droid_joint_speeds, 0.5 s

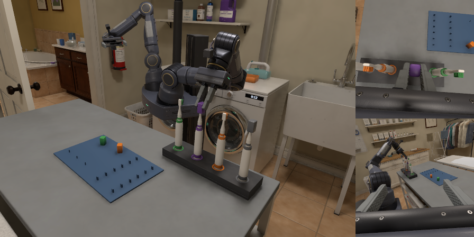R joints 23 2 6 119 59 94 60, 315 -117 334, -5 100 -7, 100 5 -8, 110. L joints 127 68 136 77 98 -93 -15, 158 718 236, 48 25 -84, 45 -89 -1, 19. Torso joints 521. Base. Camera 508 1372 502, -35 -85 -40, -93 36 3

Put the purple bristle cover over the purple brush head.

[0.00, 0.00, 0.00, 0.00, 0.00, 0.00, 0.00, 0.00, 0.01, 0.02, -0.01, 0.02, -0.01, 0.02, 0.00, 0.67, 0.000, 0.000, 0.000, 0.000]
